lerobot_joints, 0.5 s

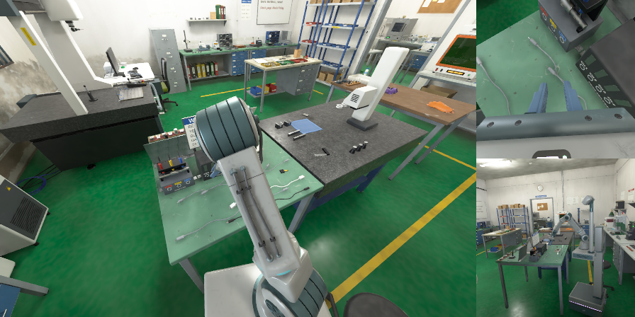R joints -36 31 -37 113 69 50 -124, 558 158 172, 19 49 -85, 97 -24 8, 27. Torso joints 580. Base. Head -10 42. Camera 6 136 748, 73 -13 -67, -17 -98 0
{"j1.pos": -35.7, "j2.pos": 31.1, "j3.pos": -37.0, "j4.pos": 113.3, "j5.pos": 69.2, "j6.pos": 50.2, "j7.pos": -124.3, "grip.pos": 25, "t1.pos": 579.8, "forward.pos": 0.0, "left.pos": 0.0, "turn_left.pos": 0.0, "pan.pos": -10.0, "tilt.pos": 42.0}

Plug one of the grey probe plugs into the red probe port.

{"j1.pos": -32.7, "j2.pos": 42.0, "j3.pos": -32.2, "j4.pos": 101.4, "j5.pos": 60.4, "j6.pos": 57.8, "j7.pos": -132.7, "grip.pos": 25, "t1.pos": 579.8, "forward.pos": 0.0, "left.pos": 0.0, "turn_left.pos": 0.0, "pan.pos": -10.0, "tilt.pos": 42.0}
